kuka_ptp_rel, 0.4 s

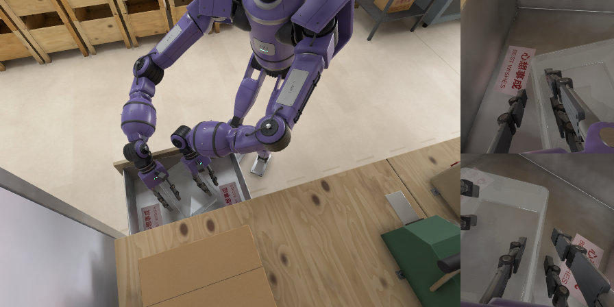R joints 70 46 -45 70 -92 53 -50, 706 -84 57, 22 58 -79, 93 -36 0, 40. L joints 98 25 -90 79 -124 99 151, 578 21 56, 20 53 -83, 93 -36 0, 40. Torso joints 404. Camera 883 263 1001, -44 -22 -87, -47 89 1

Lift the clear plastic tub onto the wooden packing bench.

R: PTP_REL {A1 -0.03, A2 -0.16, A3 -0.02, A4 -0.27, A5 0.11, A6 -0.05, A7 -0.29}
R: GRIP(0.3)
L: PTP_REL {A1 -0.11, A2 0.06, A3 -0.07, A4 -0.08, A5 -0.08, A6 -0.14, A7 -0.08}
L: GRIP(0.0)
